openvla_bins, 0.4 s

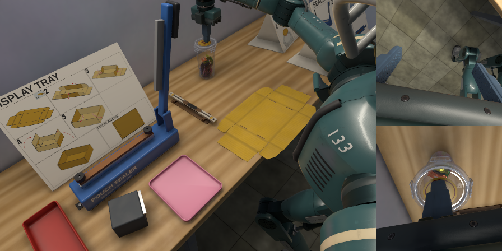R 75 -350 988, 9 69 71, 73 44 -52, 0. L -70 344 320, 9 70 71, 30 -70 65, 110. Base. Camera 630, -9 -70 -71

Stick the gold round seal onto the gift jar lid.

128 128 128 129 128 128 70 128 128 128 128 128 128 255 128 128 128
